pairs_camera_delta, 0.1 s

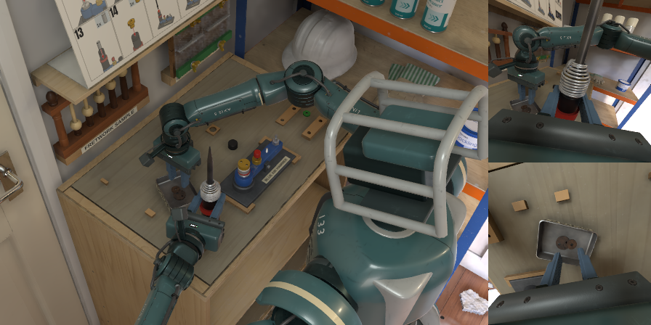R -164 40 1487, -3 65 76, -81 -46 36, 31. L -70 74 1268, 30 -65 69, 95 26 -17, 35. Base. Camera 2101, 4 -65 -76

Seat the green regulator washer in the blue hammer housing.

R: position x=+40 y=-32 z=-12 rotation rx=-0.1 ry=+0.1 rz=+0.0 | L: position x=+1 y=-1 z=-1 rotation rx=+0.2 ry=+0.0 rz=+0.0 grip=-9 | base forward=+0 left=+0 turn_left=+0.0
